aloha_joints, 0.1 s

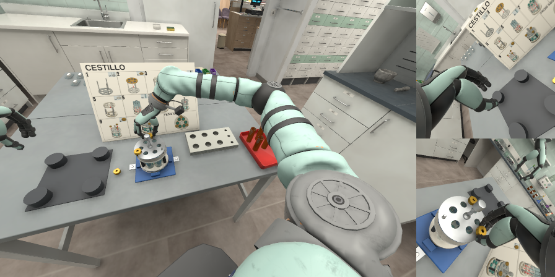R joints 82 61 -67 90 131 -70 -19, 541 -138 114, 0 -1 -100, 19 98 -1, 15, tips 11 26 104, 20 54 105, 6 53 104. L joints 120 63 -104 98 103 -54 60, 587 135 202, 0 0 -100, -94 34 0, 28, tips 13 -19 105, 20 -59 106, 5 -60 106. Torso joints 220. Base. Camera 142 -53 495, 52 -47 -71, -60 -79 9
[2.088, 1.096, -1.808, 1.712, 1.806, -0.949, 1.044, 0.34, 0.013, -0.019, 0.105, 0.020, -0.059, 0.106, 0.005, -0.060, 0.106, 1.435, 1.063, -1.165, 1.578, 2.285, -1.215, -0.337, 0.19, 0.011, 0.026, 0.104, 0.020, 0.054, 0.105, 0.006, 0.053, 0.104, 0.220, 0.000, 0.000, 0.000]

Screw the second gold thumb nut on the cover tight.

[2.086, 1.095, -1.808, 1.710, 1.806, -0.948, 1.042, 0.34, 0.013, -0.019, 0.105, 0.020, -0.059, 0.106, 0.005, -0.060, 0.105, 1.501, 1.158, -1.289, 1.786, 1.882, -0.963, 0.260, 0.01, 0.014, 0.036, 0.102, 0.019, 0.049, 0.103, 0.006, 0.051, 0.103, 0.220, 0.000, 0.000, 0.000]
